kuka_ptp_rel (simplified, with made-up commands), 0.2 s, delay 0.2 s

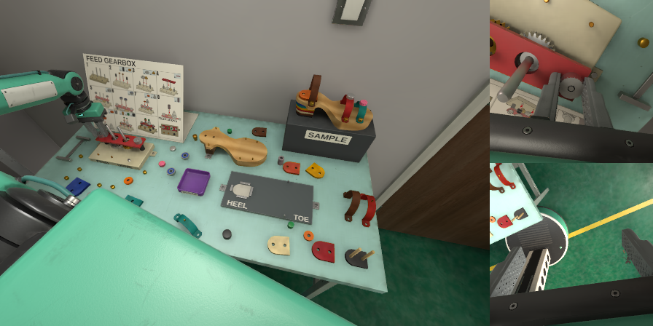R joints 148 61 -120 97 -62 108 -147, 495 -412 522, 0 0 -100, 0 -100 0, 110. L joints 9 90 -33 72 98 -67 -169, 406 785 74, 0 0 -100, -51 86 0, 25. Torso joints 676. Base. Head 27 52. Camera 121 35 660, 55 28 -79, 46 -89 0

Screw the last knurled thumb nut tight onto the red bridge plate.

L: PTP_REL {A1 0.09, A2 -0.06, A3 0.09, A4 -0.08, A5 -0.10, A6 -0.16, A7 -0.17}
L: GRIP(39.7)
